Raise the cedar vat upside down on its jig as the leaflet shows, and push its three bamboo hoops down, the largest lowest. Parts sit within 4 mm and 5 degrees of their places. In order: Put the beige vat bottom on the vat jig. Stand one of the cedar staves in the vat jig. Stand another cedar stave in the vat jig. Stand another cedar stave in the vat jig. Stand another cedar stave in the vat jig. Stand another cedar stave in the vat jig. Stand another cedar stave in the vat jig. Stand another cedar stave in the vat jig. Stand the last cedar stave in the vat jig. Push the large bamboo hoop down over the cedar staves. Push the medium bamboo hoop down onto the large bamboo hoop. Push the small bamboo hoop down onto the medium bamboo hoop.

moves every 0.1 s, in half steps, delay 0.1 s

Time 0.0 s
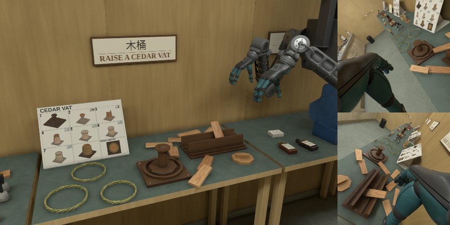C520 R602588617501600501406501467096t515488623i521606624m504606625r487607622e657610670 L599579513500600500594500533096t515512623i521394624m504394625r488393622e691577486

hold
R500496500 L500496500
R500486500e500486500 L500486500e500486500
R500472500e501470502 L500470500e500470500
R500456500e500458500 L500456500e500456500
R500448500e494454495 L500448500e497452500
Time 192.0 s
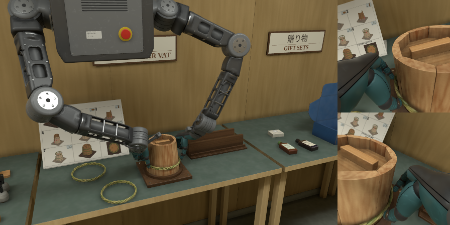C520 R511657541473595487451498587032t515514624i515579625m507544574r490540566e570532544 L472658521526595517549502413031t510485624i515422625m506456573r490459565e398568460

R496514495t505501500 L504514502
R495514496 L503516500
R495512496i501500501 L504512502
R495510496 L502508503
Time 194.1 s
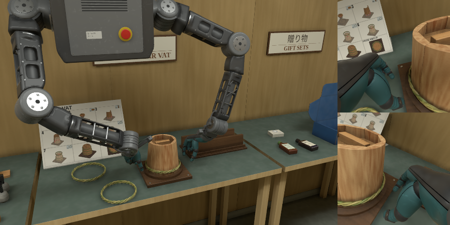C520 R525658534473595487452498588032t515514624i515579625m507544574r490540566e569532549 L462659518527595516548502412032t515486624i515421625m506456574r490460566e390568456

R536498406500502500500e489526486 L463500501500502500500
R520498379498504501500e488532459 L450500501
R500500376 L446500501500504500500
R479500377500504500500 L444498503
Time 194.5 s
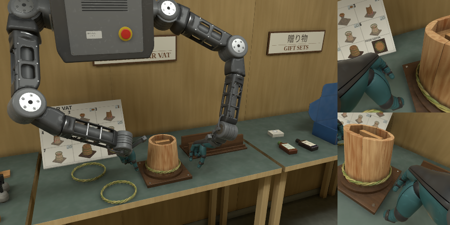C520 R530658513472595487454498589032t515514624i515579625m507544574r490540566e567538543 L454659518527595516547502412032t515486624i515421625m506456574r490460566e383567454

R464500381 L443498501500504500500e445496491
R443500390499504498500 L440500504
R428502399 L438500505500504500500
R412500412499504498500 L438500502500504500500
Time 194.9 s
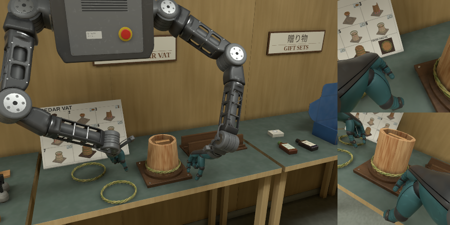C520 R520658491472595488456499590032t515514624i515579625m507544574r490540566e562546530 L442659519527595515545501411032t515486624i515421625m506456574r490460566e372566452

R402500422500504500500 L440500501500504500500
R394500438 L440500504500504500500
R387502451498502501500 L440500504
R379500467498502501500 L437500503500504500500
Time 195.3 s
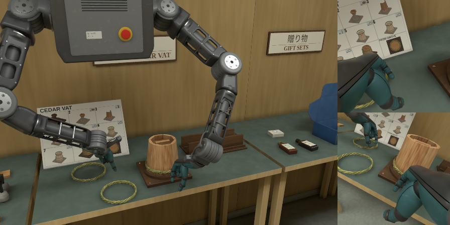C520 R502658478472595488457498590032t515514624i515579625m507544574r490540566e553553518 L431659519528595514542501409032t515486624i515421625m506456574r490460566e362563451

R377500481500504500500 L438500502
R375500498500504500500 L438500502500504500500
R376502512 L440502501
R378502528500502500500 L438502505498504501500
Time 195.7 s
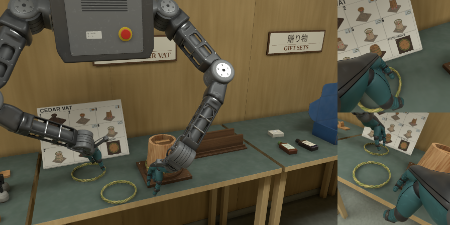C520 R474658476471595489460499592032t515514624i515579625m507544574r490540566e544558512 L417659520528595513540501408032t515486624i515421625m506456574r490460566e352560451

R382500540500504500500 L440502504
R388500551 L440502504500504500500
R393502565498504501500 L438504502500504500500
R401502578e464530515 L440504504500504500500
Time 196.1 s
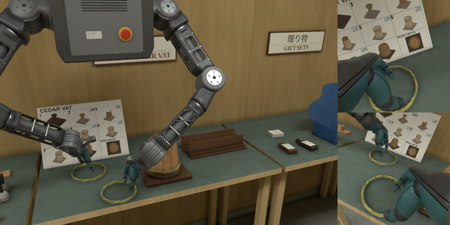C520 R453659484471595489461499592032t515514624i515579625m507544574r490540566e536564510 L406660520529595512538500407032t515486624i515421625m506456574r490460566e343556452

R409502585499502498500e466528521 L440504504500504500500
R420502597500502500500e471526525 L442506504
R427502602500504500500e475524527 L446506501500504500500
R443504612500504500500e481522535 L450508501
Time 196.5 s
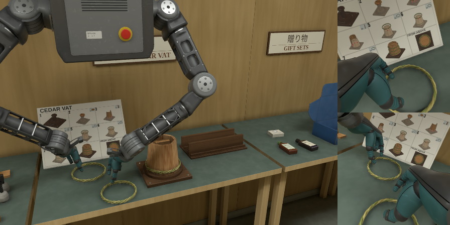C520 R435660502471595489463500593032t515514624i515579625m507544574r490540566e530569515 L394661521529595512536500407032t515486624i515421625m506456574r490460566e336552453

R452502615500504500500e485520539 L448506502
R469504614e491516545 L458506502498502501500
R481506610500502500500e497512545 L473506501
R493506589500502500500e501508537 L480506500500502500500
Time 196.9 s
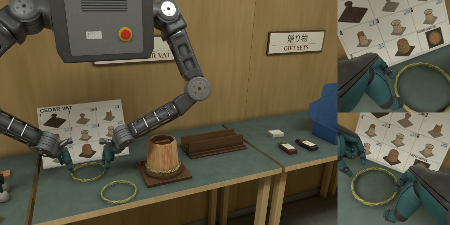C520 R426661527471595490466500594032t515514624i515579625m507544574r490540566e528573523 L385662521529595510534500406032t515486624i515421625m506456574r490460566e331550455

R499504561e502504526 L481506502
R502504529e502502516 L486504501
R503502513
hold
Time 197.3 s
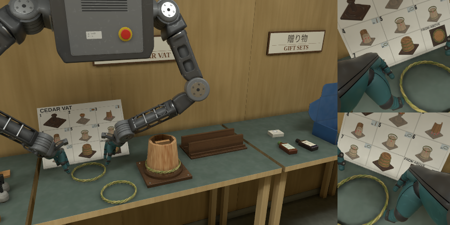C520 R426661536471595490466500594032t515514624i515579625m507544574r490540566e528573527 L382663522529595511534500406032t515486624i515421625m506456574r490460566e330549455

hold
hold
R499510498 L500512500
R499520496 L501526502500502500500
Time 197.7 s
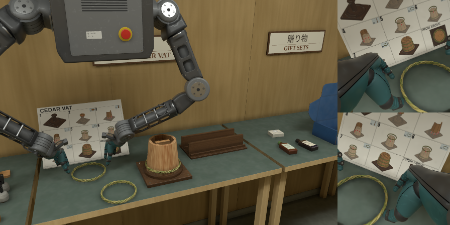C520 R426663535471595490466500594032t515514624i515579625m507544574r490540566e528573527 L382664522529595510534500406032t515486624i515421625m506456574r490460566e330550455

R499532496500502500500 L504540502
R499538496 L504544502
R496538495 L507536502
R496530498 L509522505
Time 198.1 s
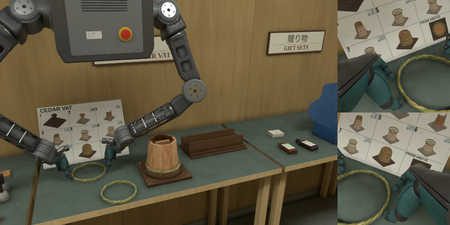C520 R426669535471595490467500594032t515514624i515579625m507544574r490540566e524575526 L383671522529595510533500406032t515486624i515421625m506456574r490460566e335555457

R493520498 L512510503
R492510496 L514510502
R492504496 L514510502t500499501
R495504496 Lt502499501
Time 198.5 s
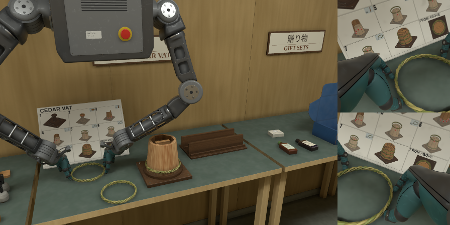C520 R424671534471595490467500595032t514514624i515579625m507544574r490540566e521576526 L384671522529595509532499405033t513486624i515421625m506456574r490460566e336555457

R498504497
Lt504499501
Li500499501
Rt503501501i501500500 Lt505498501
Lt506498501
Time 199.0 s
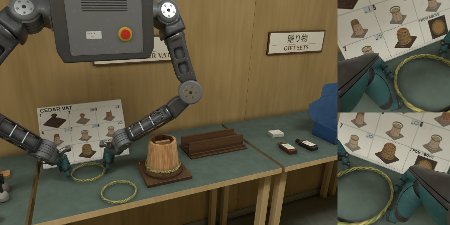C520 R424671534471595490467501595032t513514624i515579625m507544574r490540566e521576526 L384671523529595509532499405033t512487624i515421626m506456574r490460566e335555457

R500498497t504501501 L507508500
R503490498 L507500500t507498501
R504478499t504501500 L504488499
R508462501501498502500 L502472499i501500500
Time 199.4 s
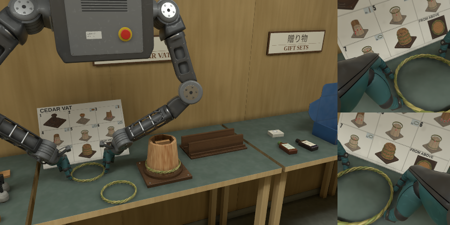C520 R425670534471595490467500595032t515514625i515580625m507544574r490540566e522575526 L384671522529595509532499405033t514486625i515420626m506456574r490460566e335555457

R508458501 L496464498503498500500t505499500
R508466501t502500500 L498468497i500501500
R506480501i500499500 L499480498502498499500
Rt499500500 Lt501500499
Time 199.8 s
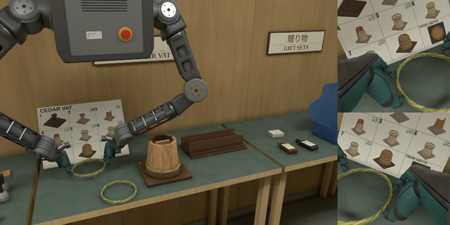C520 R426663534471595490466500594031t517515625i515579625m507544574r490540566e527573526 L384664522529595511533501406031t519485625i515421626m506456574r490460566e332551455

R500498500t498499500 Lt497501499
Lt496501499
hold
R502502499 L500502500
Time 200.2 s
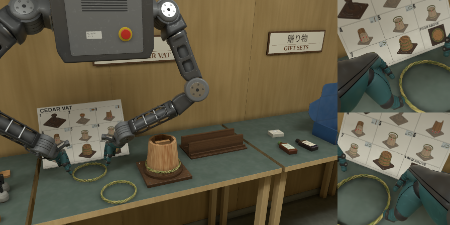C520 R426663534471595490466500594032t516514625i515579625m507544574r490540566e527573525 L384664522529595511533501406032t516485624i515421626m506456574r490460566e332551455

R504512499e498502507 L502512499
R507524500e493504508 L503524498
R506536501e486508505 L504536499
R502542499e480508500 L506540501
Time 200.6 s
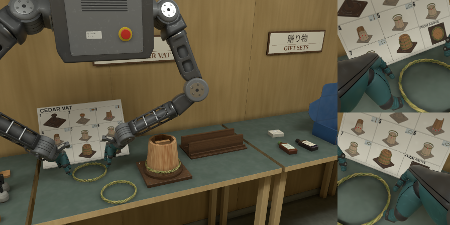C520 R427667534471595490467500594032t516514625i515579625m507544574r490540566e526574526 L384668522529595511533501406032t516486624i515421626m506456574r490460566e334553456

R494534499e477508500 L507532502
R490520497e479506499 L511520504
R489510496 L514516502i500499500
R495504496 L517516502t500499501
